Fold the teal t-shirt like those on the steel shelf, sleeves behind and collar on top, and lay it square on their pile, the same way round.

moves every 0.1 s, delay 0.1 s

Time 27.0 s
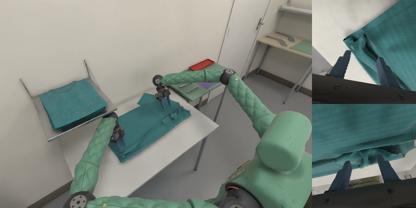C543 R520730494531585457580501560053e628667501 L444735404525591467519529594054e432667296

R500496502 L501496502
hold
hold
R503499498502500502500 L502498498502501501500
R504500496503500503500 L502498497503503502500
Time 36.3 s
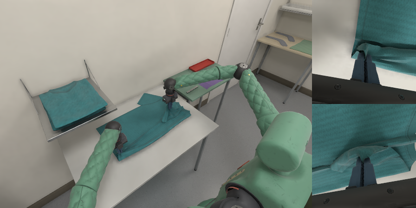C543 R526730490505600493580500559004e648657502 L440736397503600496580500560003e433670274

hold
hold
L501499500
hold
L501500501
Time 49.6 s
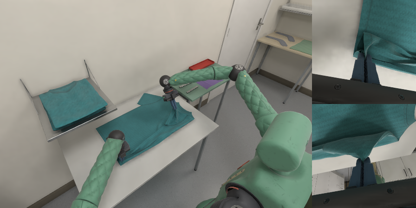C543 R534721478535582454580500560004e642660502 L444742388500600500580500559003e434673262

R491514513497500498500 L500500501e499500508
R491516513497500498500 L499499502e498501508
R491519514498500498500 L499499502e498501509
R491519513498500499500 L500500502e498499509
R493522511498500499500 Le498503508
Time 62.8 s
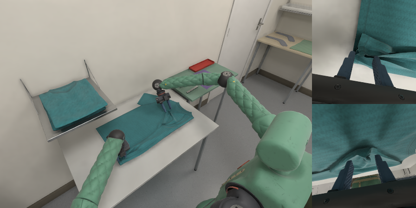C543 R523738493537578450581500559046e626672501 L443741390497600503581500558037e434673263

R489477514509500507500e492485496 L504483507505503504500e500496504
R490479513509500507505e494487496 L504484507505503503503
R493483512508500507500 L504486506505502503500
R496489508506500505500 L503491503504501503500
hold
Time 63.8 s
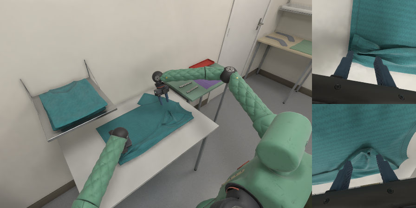C543 R516728501526590466580500560051e628662500 L445733394491598515584500554044e435671261

Le497517506
L501499500e497519507
Le497519507
Le497521505
Le498519506
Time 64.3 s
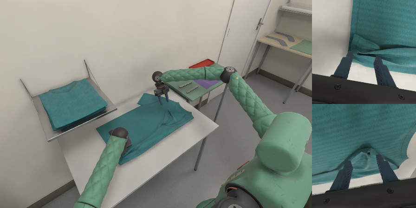C543 R516727501526590466580500560051e628662500 L445733394491598515584500554044e434678261

Le498517507
Re491506499 Le498520507
Re492501499 Le498518507
Re491505499 Le499519507
Le499520508
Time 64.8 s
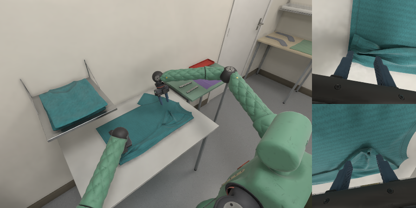C543 R517727501525590466580500560051e628662500 L445733394491598515584500554044e434687261

Le499520507
Le499518508
Le500521509
Le500520507
Le501520508
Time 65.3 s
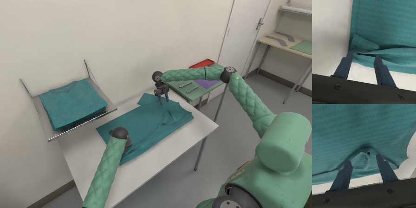C543 R516727501525590466580500560051e628662500 L445733394491598515584500554044e434698262

Le500520508
hold
hold
hold
hold
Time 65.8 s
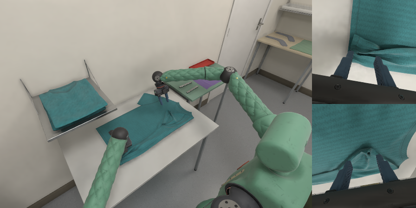C543 R516727501526590466580500560051e628662500 L445733394491598515584500554044e434703263

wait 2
R500499502501500501500 L500499501500502501500
R498499504502500501500 L498499503500504502500
R496499506503500502500 L496499505500506503500
R495499507503500503500 L495500507501508504500
R494499510504500503500 L494500509501510505500
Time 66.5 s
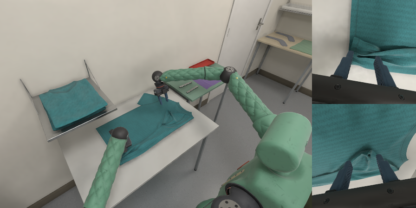C543 R515728503524592468580500560051e627662500 L444734395489598515587502550044e434703264

R492499512505500504500 L492500510501511505500
R490499513506500505500e488499497 L489500513502512506500
R489500516507500505497 L486501515502514507500
R488499516507500506500 L486501516502515507500
R487500517508500506500 L486501518502516508500
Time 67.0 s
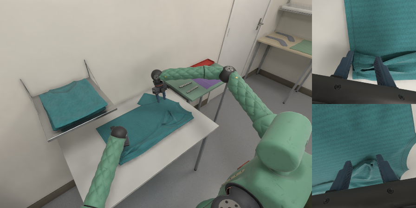C543 R510728509518596477580500560051e625660499 L438735402483596521595510530044e434703267

R487499517508500506500 L485500519502515508500
R487499517507500506500 L484501518502515507500
R487499517507500506500 L484501518500515506500
R488499517507500505500 L484501519498515505500
R487499518507500505500 L483501521496515504500
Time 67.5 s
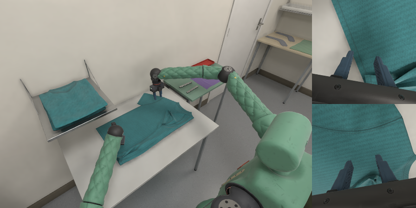C543 R502728519508599490580500560048e623660498 L429736412479593529598522503044e433705271

R488500517507500505500e486502496 L483502519495515503500
R493499510 L490500512497509502500
R498497503502500502500
R501497499
L502497500500500500500
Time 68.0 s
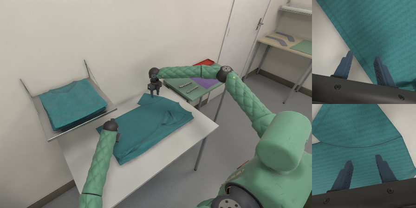C543 R497729525501600499580499560048e620659498 L423738419480594527595525482044e432705279

hold
R500500501 L500499502500501500500
R495500507502500502500 L492500509498506501500
R489499514505500504500 L484501518496512502500
R486500518506500505500 L480502523495515503500
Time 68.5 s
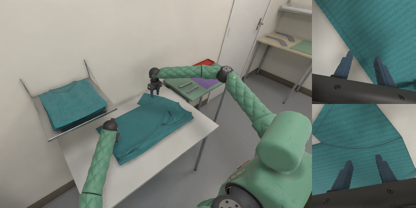C543 R496729527500600501580500560048e620659498 L421738421481594527594526478044e432705281

R486502518506500505497 L479503524494516503500
R487504518506501505500 L479502523494516503500
R486505518506500505500 L479501524495515503500
R486506518506500505500 L480501523494514501500
R486507518507500505500 L481502523492514498500
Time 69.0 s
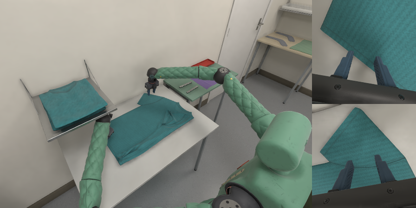C543 R488731537492599511580500560045e615662497 L409740434484596522582526449044e432705297

R485509520507500505500 L481502524491513496500e504495551
R485510519506500504500e476514493 L482503524491512496500e505494553
R486509517505500504500 L482502522492511496500
R488507515505500504500 L484501520492510496500
R491507513504500504500 L488500515494509497500
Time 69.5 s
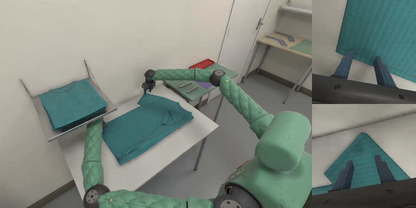C543 R479737547484596522580500560045e609665495 L399743447495599509569511428044e434701319

R492504511504500503500 L491499514495508498500
R494503507503500502500 L492500510496505499500
R496502505502500502500 L495499507497503499500
R499501503 L498498503
hold
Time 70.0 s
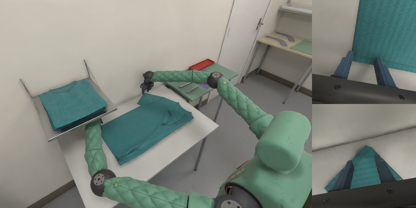C543 R475740552480594527580500560045e605668494 L393744454500600501560500420044e438699334

hold
hold
hold
hold
R501501499 L502500499
R501503499 L502501498
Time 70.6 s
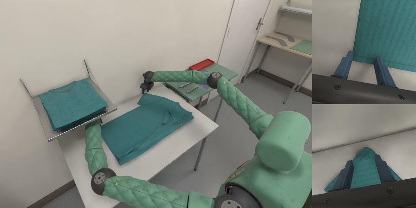C543 R475740553480594527580500560045e605669494 L393744454500600500560500420044e438699335

R502505499 L502502497
R502507500 L502503497
R501508499 L502504497
R501507499 L502503497499500500500
R501505499 L502502497
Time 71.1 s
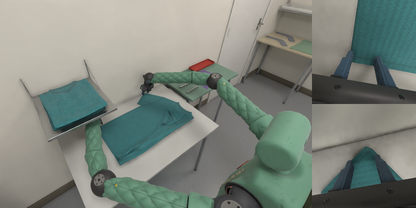C543 R475744553480594527580500560045e605671494 L393746453500600500560500420044e438700333

R502504500 L502501497
hold
L501499499500500500497
L502498500
R501499499
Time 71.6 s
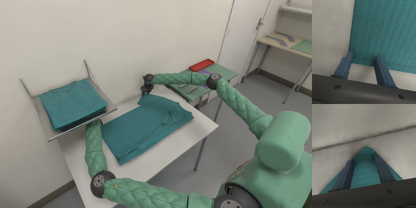C543 R475746553480594527580500560045e605672494 L394747452500600500560500420044e438701332

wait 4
R502498500
hold
R502497500
hold
R502498499
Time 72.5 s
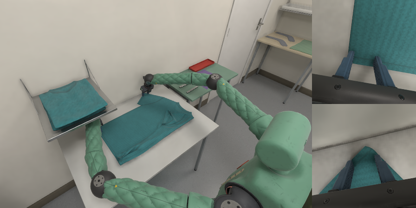C543 R475746553480594527580500560045e605672494 L394747452500600499560499420041e438701332

hold
hold
R501500500 L501500500
R501501500 L501501500
R501502499 L501501500
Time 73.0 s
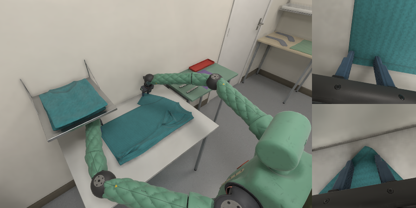C543 R475747553480594527580500560045e605672494 L394748452500600499560499420041e438701333

R502501499 L501502499
R502502500
R501502500
hold
hold
R501502500
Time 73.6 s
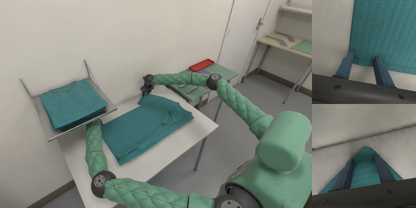C543 R475747552480594527580500560045e604673494 L394748452500600500560500420041e438701333

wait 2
R501502500501500500491 L502501500500500501494
L502501499
R501502500500500500490 L503501498500500500490
R502501500 L503501498500500500495
R502501500500500500494 L503502498500500500497
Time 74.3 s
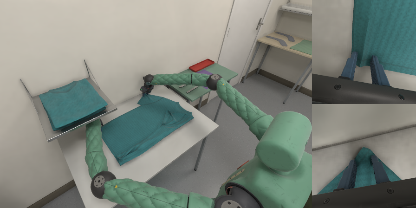C543 R475747552480594528580500560032e604673494 L394748451500600499560500420028e438701332

L503501497
R501502500500500500494 L503501497500500500490
L503501497
R502501500500500500494 L504501498500501500490
L504501498
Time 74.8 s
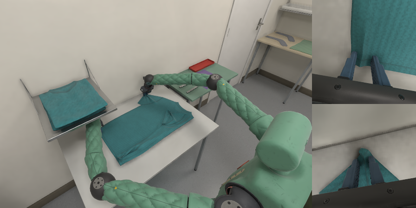C543 R475747552479594528580500560015e604673494 L395748450500600500560500420029e437702331

R502501500500500500495 L503501498500500500490
L503501498
R501502500500500500496 L503501498500500500493
L503501497500500500494
L503501497
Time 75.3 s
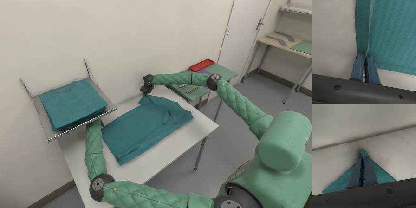C543 R475747552479594528580500560006e605673494 L396748449500600500559500420005e437702329

R502501500 L503501497
L503501498
L503501498500500500490
hold
R501502500
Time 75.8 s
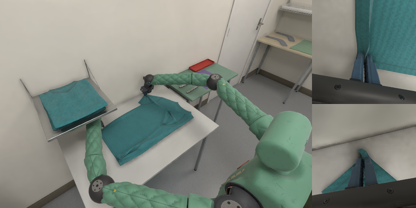C543 R475747552479594528580500560006e605673494 L396748448499600500559500420004e436702328

hold
R502501500
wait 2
R503498499501500500500 L502500499501500500500
R504493497 L502499499502500501500
R506487493501500501500 L503497498502500502500
R508482491502500501500 L503495498502500502500
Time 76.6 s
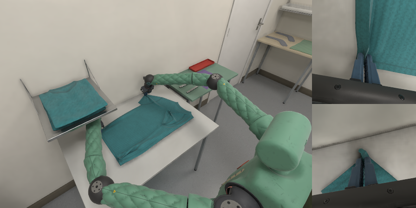C543 R475747552479594528580500560005e606672494 L396748448499600501559502420004e436702326

R510480489502500501500 L504494497502500502500
R511479488501500501500 L504493497503500501500
R512480488501500501500 L504493497503500501500
R512479487501500501500 L504493497503500502500
R513480485502500502500 L504493497503500503500
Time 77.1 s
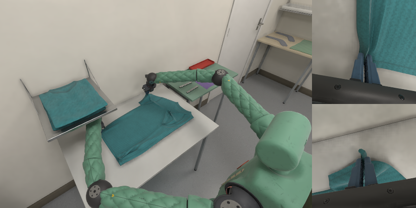C543 R480737546477592531580499560005e614664497 L397746447496600506559507420004e435703322

R513479484503500502500 L504493496503500503500
R515479483503500502500 L504493495504500503500
R515478480502500502500 L505493495505500503500
R517479479502500502500 L505493495505500503500
R517480479503500503500e513489501 L505493495504500503500
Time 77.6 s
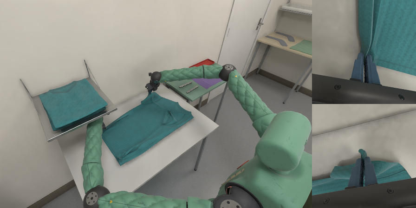C543 R487727537474590536580499560005e626656498 L399743445491599513559516421004e433703315

R519482478503500503500 L506493494504500504500
R519482476504500503500 L506493493505500504500
R520484475504500503500 L506494493505500504500
R520484474504500503500 L506495492505500504500
R521487475504500503500 L507496492505500504500
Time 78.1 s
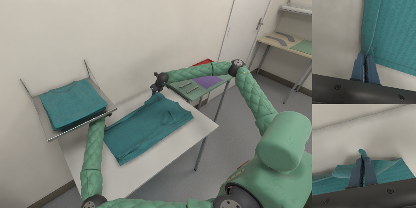C543 R495717525469585542580500560005e638648499 L402740441484596521558526423004e432704306

R520491476504500503500 L507496492505500503500
R520499477503500503500e511499501 L508497492505500503500
R518505478503500503500 L508499493504500503500
R517509479504500503500 L507501492504500503500
R517513480504500503500 L507502492504500503500
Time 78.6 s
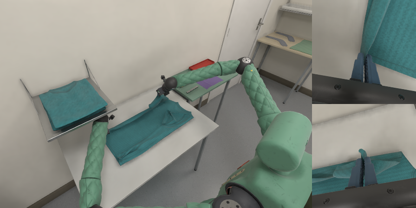C543 R505715512465580548580500560005e649644499 L405739437478593529556537425004e432705296

R514513484503500502500 L506501493504500503500
R510511488503500502500 L505500496503500503500
R505505493 L503499498
hold
hold
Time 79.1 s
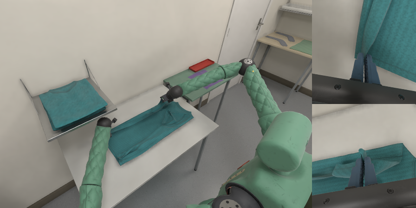C543 R511721504461576553580499559005e653647500 L407741434474590535554543428004e432707290

hold
hold
hold
hold
hold
